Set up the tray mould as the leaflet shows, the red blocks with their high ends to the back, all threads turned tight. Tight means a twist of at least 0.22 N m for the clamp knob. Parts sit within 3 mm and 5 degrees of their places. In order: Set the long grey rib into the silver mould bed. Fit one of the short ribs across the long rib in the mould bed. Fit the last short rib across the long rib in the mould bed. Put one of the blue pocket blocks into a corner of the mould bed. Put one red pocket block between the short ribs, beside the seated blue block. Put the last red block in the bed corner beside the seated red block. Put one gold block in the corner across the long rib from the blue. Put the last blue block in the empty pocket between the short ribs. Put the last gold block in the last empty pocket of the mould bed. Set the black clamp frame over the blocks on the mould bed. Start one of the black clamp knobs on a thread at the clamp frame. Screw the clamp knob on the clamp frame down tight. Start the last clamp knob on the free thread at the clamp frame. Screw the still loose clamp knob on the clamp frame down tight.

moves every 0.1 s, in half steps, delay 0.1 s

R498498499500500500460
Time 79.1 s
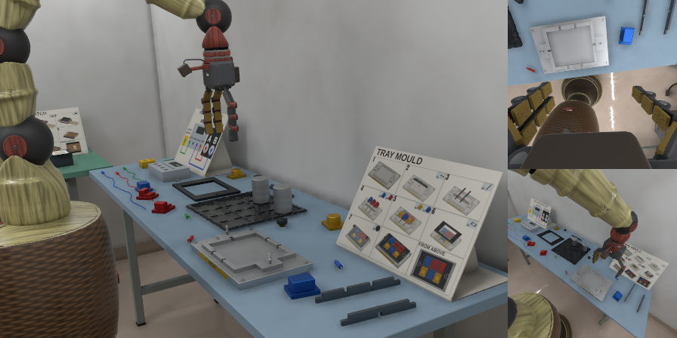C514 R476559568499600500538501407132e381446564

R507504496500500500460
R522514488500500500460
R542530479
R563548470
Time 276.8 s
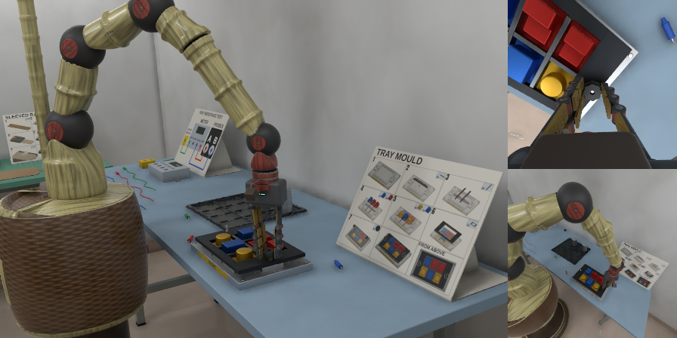C514 R499632568498600500587501450030e437480589

R495498503498616499500
R495498503498616499500
R495498503498616499500
R495498503496616499500
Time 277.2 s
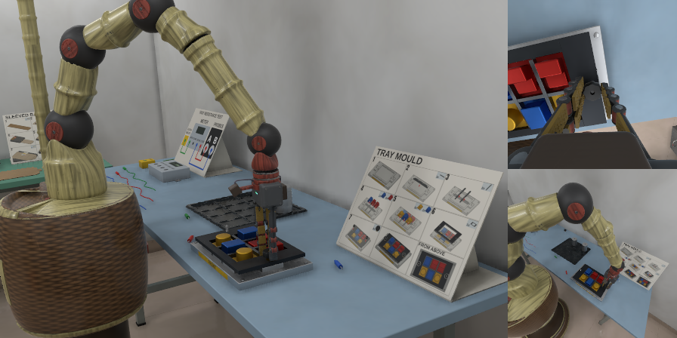C514 R499632567498600501521501402030e437481589

R493498506496616499500
R493498506496616499500
R493496506496616499500
R493496506496616501500
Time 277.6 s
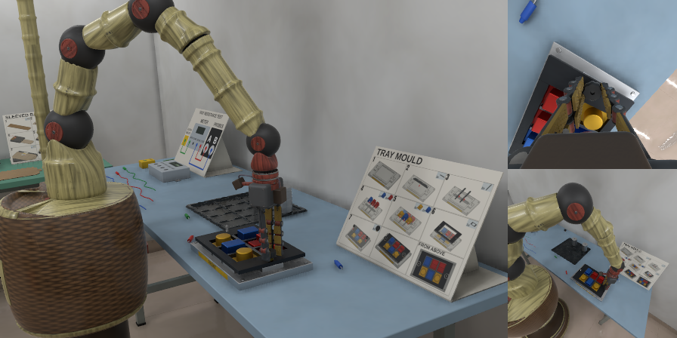C514 R499632567499600501442500419030e437481589

R495498505498616500500
R496498507498616500500
R496498507498616500500
R496498507498616500500
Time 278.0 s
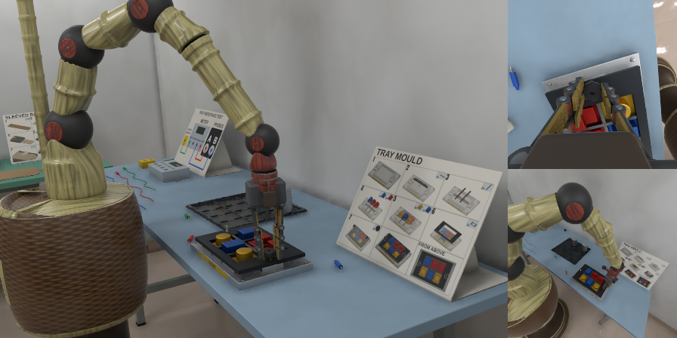C514 R499632567499600500401499488030e437481589

R496498507498614500500
R498498507498614500500
R498498507498616500500
R498498507498616500500
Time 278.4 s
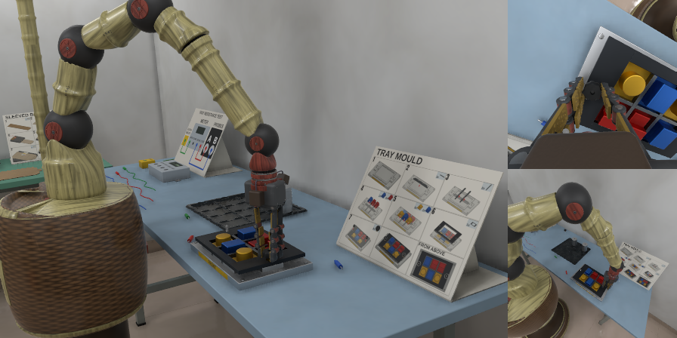C514 R498632567499600500424499565030e437481589

R498498507498602500500
R498498507498584499500
R499498506498554499500
hold
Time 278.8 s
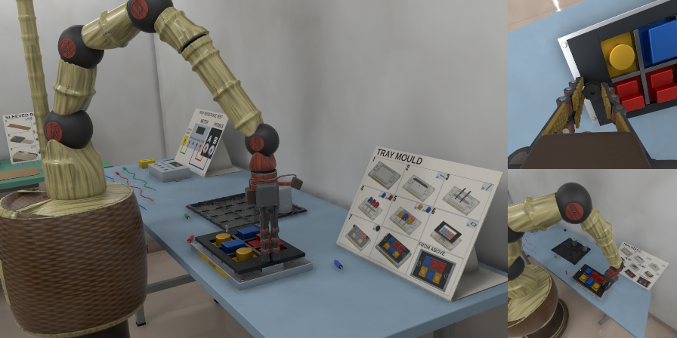C514 R498632567499600500487500599030e437481589

R499496504498504500500
hold
hold
R498496500500500500500
hold
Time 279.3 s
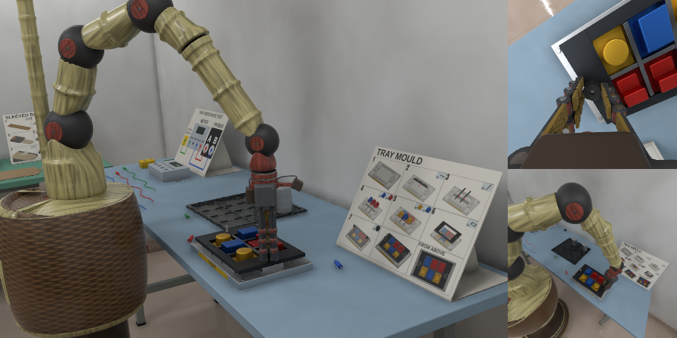C514 R498632567499600500498500600030e437481589

hold
hold
hold
R498496500500500500500
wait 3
R498496500500500500513
hold
hold
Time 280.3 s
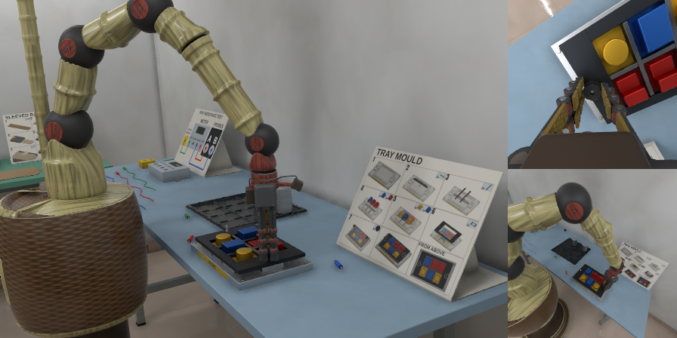C514 R498632567499600500498500600030e436481589

hold
hold
hold
R497496503500488500500
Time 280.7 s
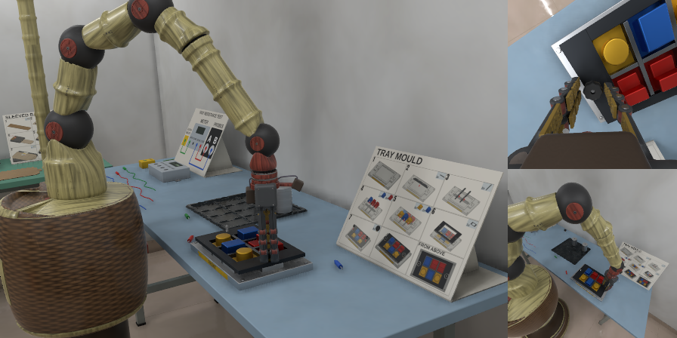C514 R498632567499600500498500600043e437481589

R497498503498462500500
R499498504498434500500
R499498504500412500500
R499496502502400500500
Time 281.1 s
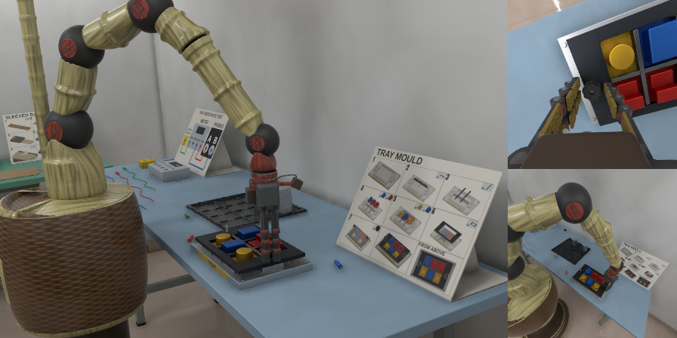C514 R498632567498600499474500596043e437481589

R498496499502396500500
R500496498500394500500
R498496500500394502500
R499496502500394502500
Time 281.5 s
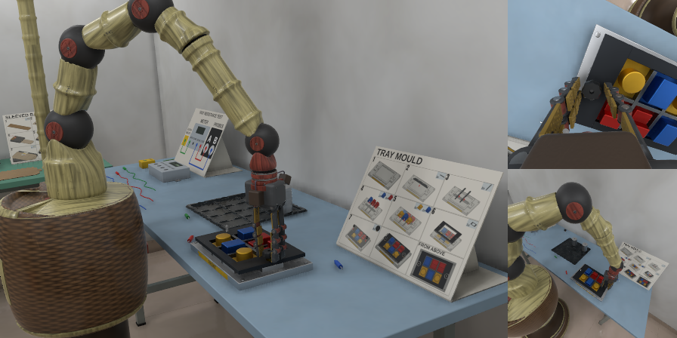C514 R499632567499600500416499554043e437481589

R499496502500394500500
R499496502500394500500
R498496500500394502500
R498496500500394502500
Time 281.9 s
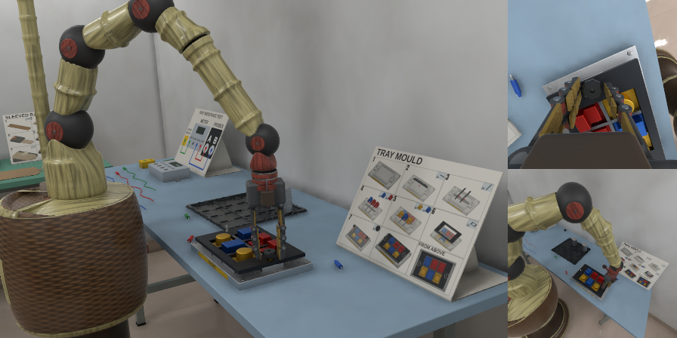C514 R499632568499600499402499480043e437481589

R499496502502394501500
R499496502502394500500
R498496500500394500500
R496498501500394500500
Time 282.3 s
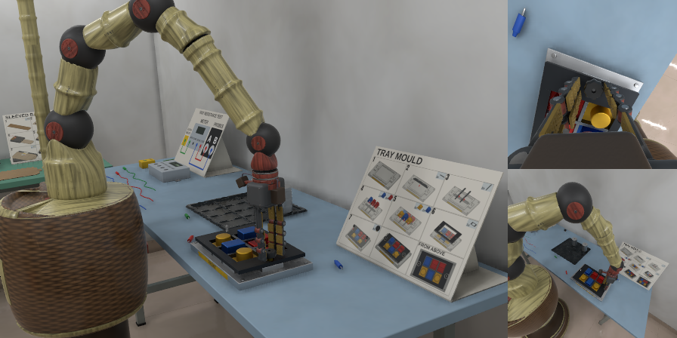C514 R499632568499600500443499418043e437481589

R497498503500394502500
R497496503500394502500
R499496502500394500500
R496496501500394500500
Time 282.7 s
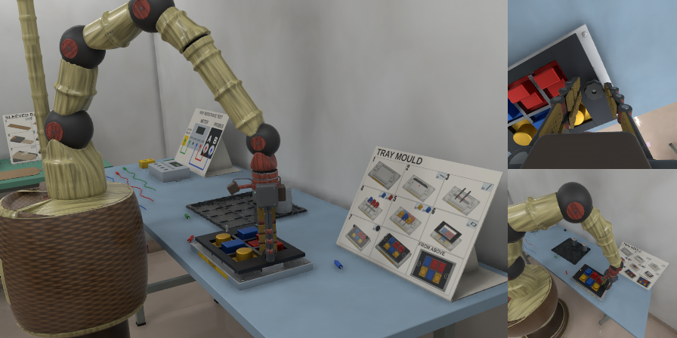C514 R499632568498600500516500401043e437481589

R496496501500394500500
R496496501500394502500
R498496500500394502500
R498498500502400501500
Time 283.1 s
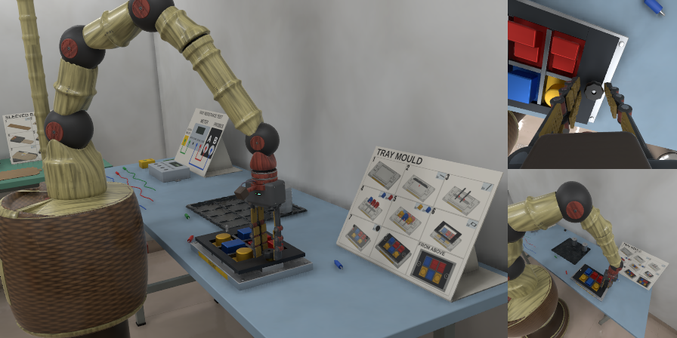C514 R499632568499600499580501440043e437480590

R496498501502414500500
R496496501500434500500
R496496501500464500500
hold
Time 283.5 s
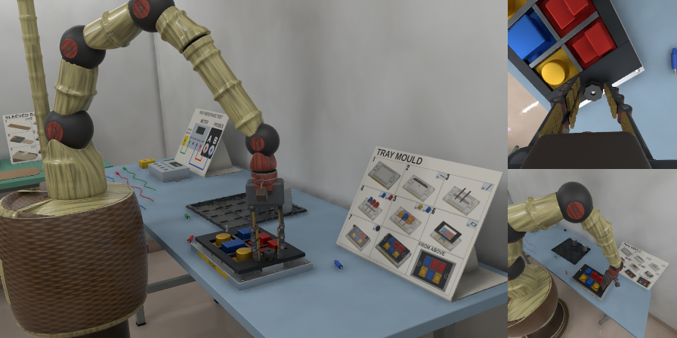C514 R498632568499600500600501498043e437480589

hold
R498496500500502498477
hold
hold
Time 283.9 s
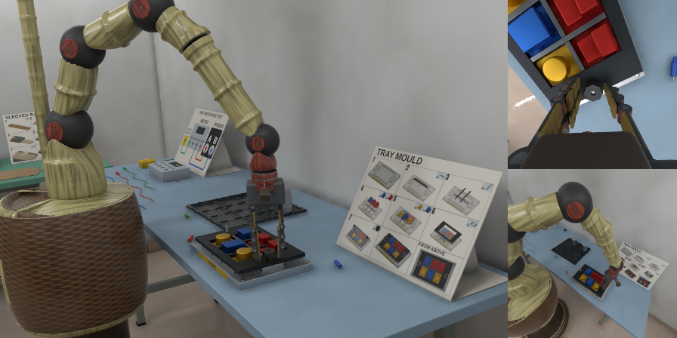C514 R499632568499600500600501503043e437480589

hold
hold
hold
hold
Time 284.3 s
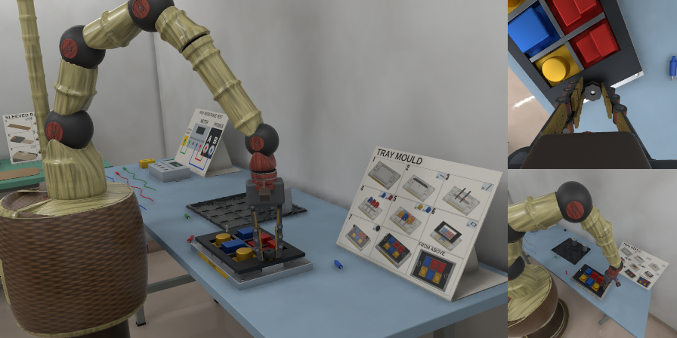C514 R499632568499600500600501502031e437480589

hold
hold
hold
R496496501500510500500
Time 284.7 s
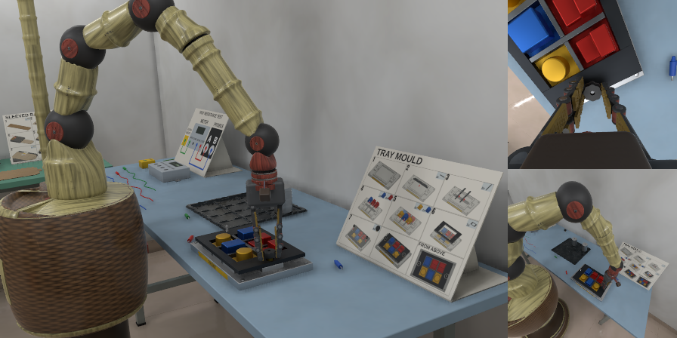C514 R499632568499600500600501502030e437480589

R496496501500536500500
R496496501500564500500
R496496501500586500500
R496496501500598500500
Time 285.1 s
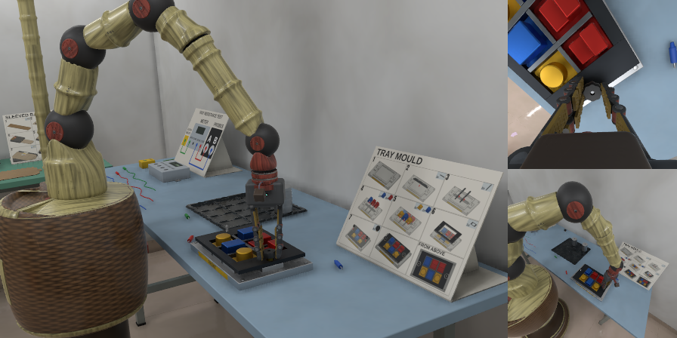C514 R499632568499600500598501479030e437480589

R494496501498602500500
R494496501498602500500
R494496501498604500500
R493496504498604499500
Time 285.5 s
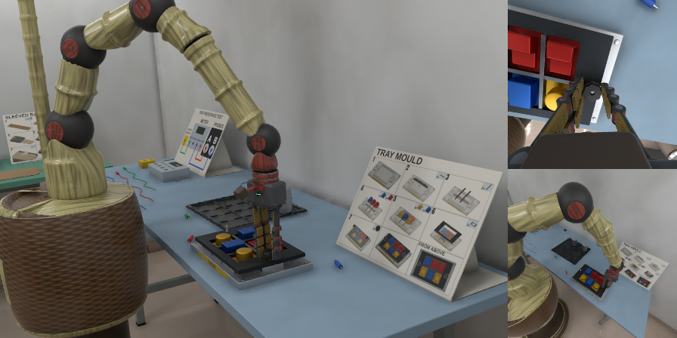C514 R499632568499600500561501421030e437480589

R493496504498604499500
R493496504498602499500
R493496504498602499500
R493496504498604499500
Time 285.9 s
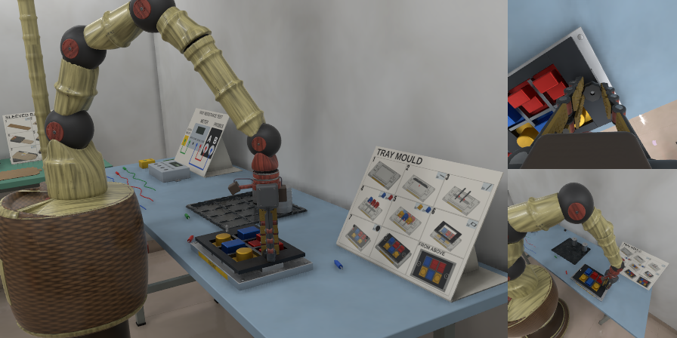C514 R500632567499600500492500400030e437481589

R493496506498604499500
R493496506498604500500
R493496506498602500500
R494496508498598500500
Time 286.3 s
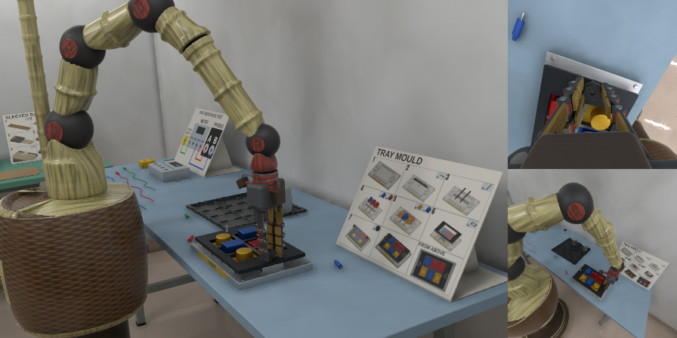C514 R499632567499600500427500431030e437481589

R494496508498588500500
R496496507498574500500
R496496507499562502500
R496496507499556502500
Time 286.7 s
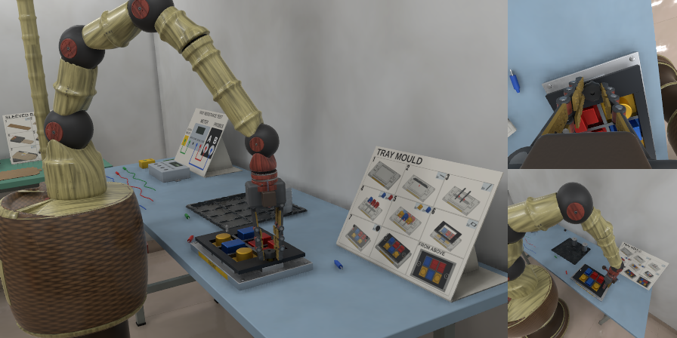C514 R499632566500600500401500487030e437480589

R496496507500550502500
R496496507500546502500
R498496507500542502500
R498496509500536500500
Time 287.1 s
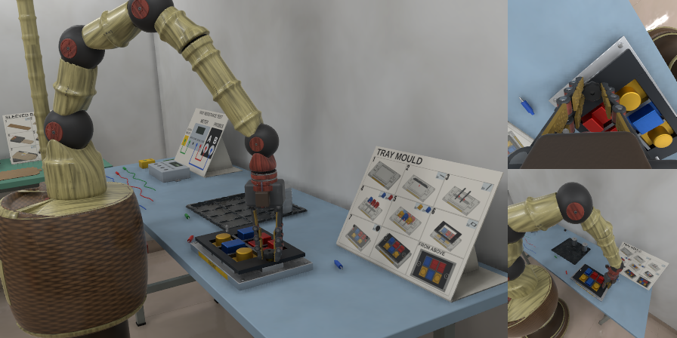C514 R499632566499600500403499522030e437480589

hold
R498496509500508502500
hold
hold
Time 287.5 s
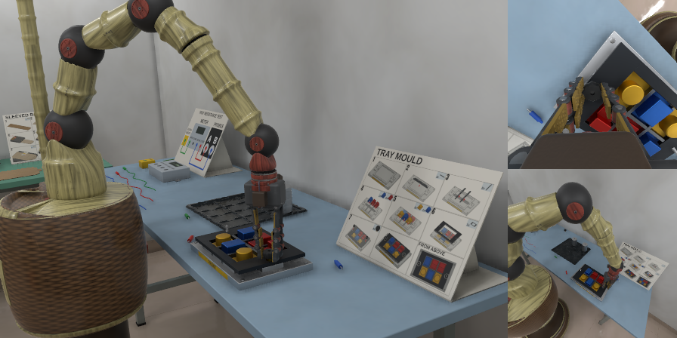C514 R499632567499600499407500537030e437480589

R498496500500500500500
hold
hold
hold
R498496500
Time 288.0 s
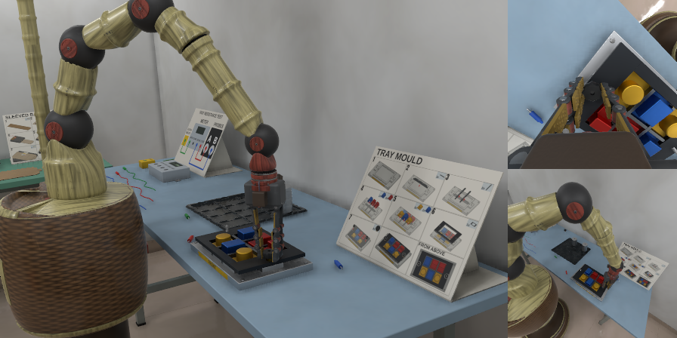C514 R499632567499600499407500537030e437481589

hold
hold
hold
R498496499500500500514
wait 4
